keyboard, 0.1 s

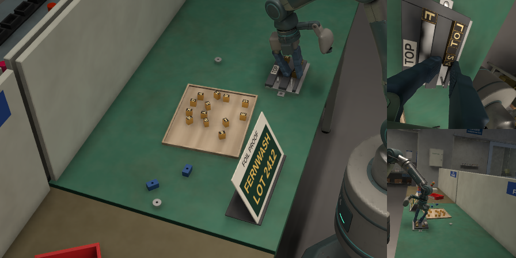R 304 1187 1450, 27 96 -11, 89 -29 -35, 22. Base. Camera 1225, -2 70 71, 100 3 0

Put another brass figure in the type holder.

> d1 r6 s1
